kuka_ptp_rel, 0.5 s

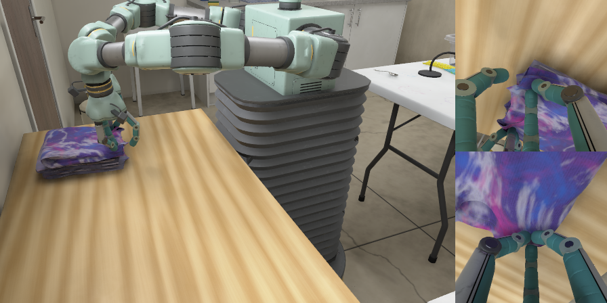R joints 100 22 -105 84 -101 86 -51, 560 -69 66, 2 15 -99, -8 -98 -15, 6, tips 0 -9 147, 8 4 147, -13 8 147. L joints 102 18 -109 76 -95 92 76, 558 71 72, -9 -9 -99, 63 76 -13, 24, tips 0 10 147, 36 -21 147, -8 -5 146. Torso joints 264. Base. Camera 582 949 509, -31 -82 -49, -93 36 0

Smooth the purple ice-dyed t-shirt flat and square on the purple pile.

R: GRIP(16.3)
R: SET_middle({middle_x -10.8, middle_y 5.5, middle_z -0.1})
L: GRIP(24.7)
